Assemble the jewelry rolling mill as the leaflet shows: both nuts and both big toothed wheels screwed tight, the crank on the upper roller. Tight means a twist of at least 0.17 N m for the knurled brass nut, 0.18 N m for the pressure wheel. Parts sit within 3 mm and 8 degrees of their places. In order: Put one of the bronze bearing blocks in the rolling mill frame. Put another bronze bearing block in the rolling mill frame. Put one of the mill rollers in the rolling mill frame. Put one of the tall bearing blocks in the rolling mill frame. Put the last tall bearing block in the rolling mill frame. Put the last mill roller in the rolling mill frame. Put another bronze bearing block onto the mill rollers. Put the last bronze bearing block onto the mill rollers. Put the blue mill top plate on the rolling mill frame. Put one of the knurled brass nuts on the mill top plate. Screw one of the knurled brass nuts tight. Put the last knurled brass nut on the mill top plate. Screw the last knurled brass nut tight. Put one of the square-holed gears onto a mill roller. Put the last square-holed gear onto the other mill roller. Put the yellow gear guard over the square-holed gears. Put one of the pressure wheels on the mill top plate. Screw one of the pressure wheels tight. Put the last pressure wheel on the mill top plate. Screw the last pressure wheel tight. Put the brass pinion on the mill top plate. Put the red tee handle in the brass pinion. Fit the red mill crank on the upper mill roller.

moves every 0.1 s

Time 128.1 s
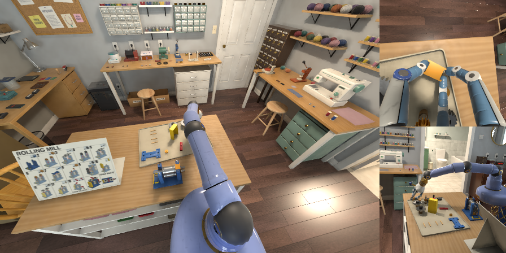C545 R519684448520588543591499460029t500460652i512508646m489508646e507605343

R498476494
R495468486
R494468478
R491472470
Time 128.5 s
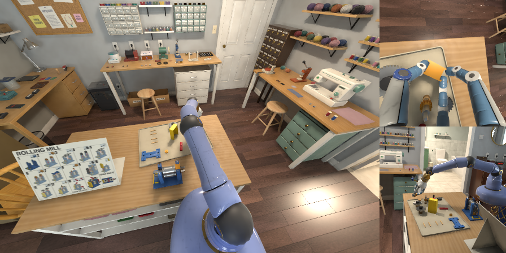C545 R517672443519588543592500460029t500460652i512507646m489508646e502591338

R490478465500500500500
R489484462
R489489460
R488494459500501501500
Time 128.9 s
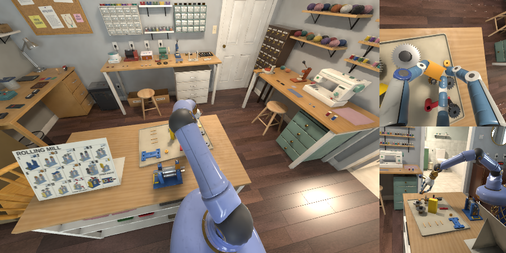C545 R513665427519588544592500460029t500460652i512507646m489508646e495575326

R488497459
R488501459
R488505460499500500500
R489508460
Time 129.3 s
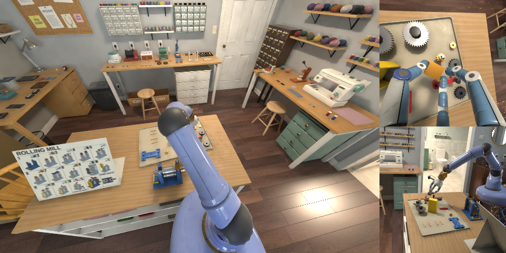C545 R508665410518588545592502460029t500460652i512507646m489508646e490565315

R489512461
R489517463
R490521466500500500500
R492526471
